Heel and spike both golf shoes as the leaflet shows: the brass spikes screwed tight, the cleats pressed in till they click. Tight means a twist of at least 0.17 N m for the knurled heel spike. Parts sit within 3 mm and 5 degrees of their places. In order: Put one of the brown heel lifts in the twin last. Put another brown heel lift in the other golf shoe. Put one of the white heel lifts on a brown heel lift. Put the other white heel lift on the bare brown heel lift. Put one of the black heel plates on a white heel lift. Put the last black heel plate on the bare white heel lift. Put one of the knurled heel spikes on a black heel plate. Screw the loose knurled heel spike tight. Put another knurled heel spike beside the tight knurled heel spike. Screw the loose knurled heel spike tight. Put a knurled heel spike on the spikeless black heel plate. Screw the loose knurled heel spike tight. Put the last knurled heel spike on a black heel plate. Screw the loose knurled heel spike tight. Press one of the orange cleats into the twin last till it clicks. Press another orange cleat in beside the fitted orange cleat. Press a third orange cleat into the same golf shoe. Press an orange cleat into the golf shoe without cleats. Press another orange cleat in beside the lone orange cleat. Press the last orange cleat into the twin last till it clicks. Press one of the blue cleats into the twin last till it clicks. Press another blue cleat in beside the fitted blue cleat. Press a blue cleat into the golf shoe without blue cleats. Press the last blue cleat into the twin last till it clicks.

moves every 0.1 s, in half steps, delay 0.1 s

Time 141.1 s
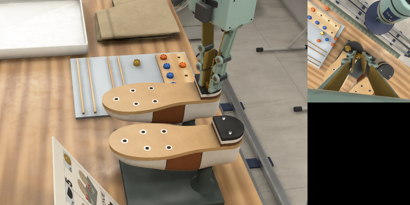C538 R542667490500600500555500417020e632507491

R501500502500528500500
R500500500
hold
R500500500500474500500
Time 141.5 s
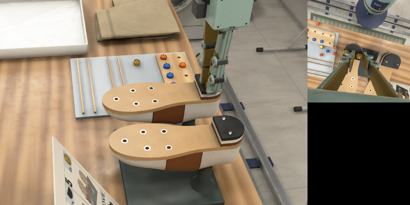C538 R542667490500600500530500404029e632507491

R500500500500442500500
R500500500500422500500
R502500499500416500500
R502498499500416500500
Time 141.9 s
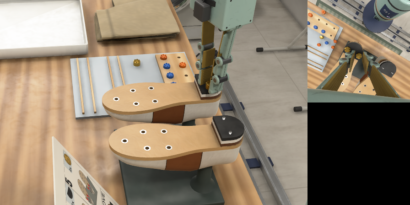C538 R542667490500600500560500420029e632507491

R500498500500416500500
R498500501500418500500
R500502500500418500500
R500500500500418500500
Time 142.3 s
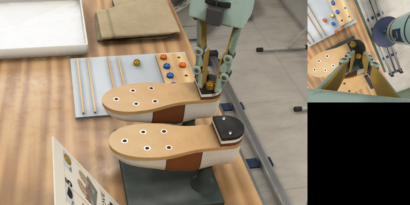C538 R542667490500600500595500468029e632507491

R500500500500418500500
R500500500500416500500
R500500500500416500500
R500500500500416500500
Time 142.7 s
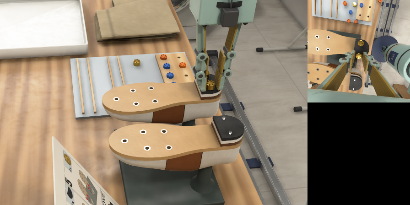C538 R542667490500600500596500527029e632507491

R500500500500418500500
R500500500500418500500
R500500500500418500500
R500500500500418500500
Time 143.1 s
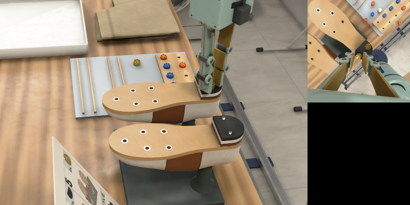C538 R542667490500600500563500577029e632507491

R500500500500418500500
R500500500500416500500
R500500500500416500500
R500500500500418500500
